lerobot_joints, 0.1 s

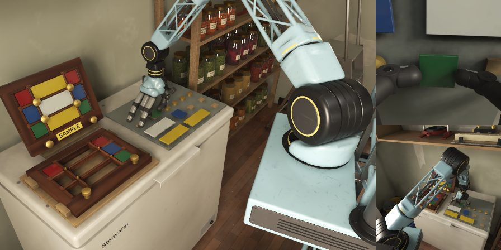R joints 45 55 22 96 -26 35 -85, 674 -329 882, 1 6 -100, 26 96 6, 39, tips 0 -33 158, 30 112 167, 0 30 160, -30 117 164. Torso joints 621. Base. Camera 141 690 1649, 28 -76 -58, -93 -37 4
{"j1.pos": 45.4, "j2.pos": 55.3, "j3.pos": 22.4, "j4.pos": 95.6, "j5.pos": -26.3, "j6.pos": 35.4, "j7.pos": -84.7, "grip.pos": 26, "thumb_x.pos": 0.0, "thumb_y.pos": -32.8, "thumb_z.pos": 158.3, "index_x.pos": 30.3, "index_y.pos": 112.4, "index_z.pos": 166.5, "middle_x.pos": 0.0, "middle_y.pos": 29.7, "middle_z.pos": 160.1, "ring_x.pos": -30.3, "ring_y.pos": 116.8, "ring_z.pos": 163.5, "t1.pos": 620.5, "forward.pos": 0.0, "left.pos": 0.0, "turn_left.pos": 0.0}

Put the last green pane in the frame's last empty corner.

{"j1.pos": 45.8, "j2.pos": 54.5, "j3.pos": 22.8, "j4.pos": 95.8, "j5.pos": -25.9, "j6.pos": 36.2, "j7.pos": -85.0, "grip.pos": 16, "thumb_x.pos": 0.0, "thumb_y.pos": -25.9, "thumb_z.pos": 155.2, "index_x.pos": 30.3, "index_y.pos": 107.6, "index_z.pos": 169.8, "middle_x.pos": 0.0, "middle_y.pos": 19.6, "middle_z.pos": 156.1, "ring_x.pos": -30.3, "ring_y.pos": 109.7, "ring_z.pos": 168.5, "t1.pos": 620.5, "forward.pos": 0.0, "left.pos": 0.0, "turn_left.pos": 0.0}
